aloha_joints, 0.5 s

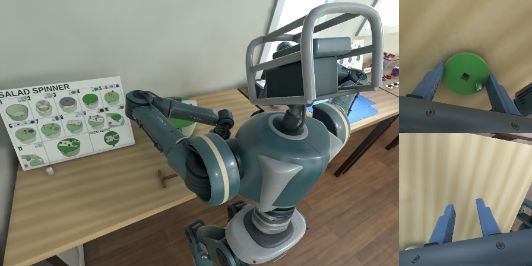R joints 122 69 -99 119 -70 102 120, 359 -293 203, 0 0 -100, -93 -38 0, 34. L joints 95 18 -102 133 -94 80 -124, 243 35 29, 0 1 -100, -86 -51 -1, 66. Torso joints 380. Base. Camera -211 410 695, 63 -38 -68, -45 -89 9
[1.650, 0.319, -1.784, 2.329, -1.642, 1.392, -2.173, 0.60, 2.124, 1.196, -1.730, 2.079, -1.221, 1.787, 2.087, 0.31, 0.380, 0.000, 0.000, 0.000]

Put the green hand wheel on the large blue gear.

[1.800, 0.377, -1.604, 2.272, -1.371, 1.482, -1.896, 0.51, 2.127, 1.195, -1.728, 2.076, -1.218, 1.791, 2.087, 0.31, 0.378, 0.000, 0.000, 0.000]
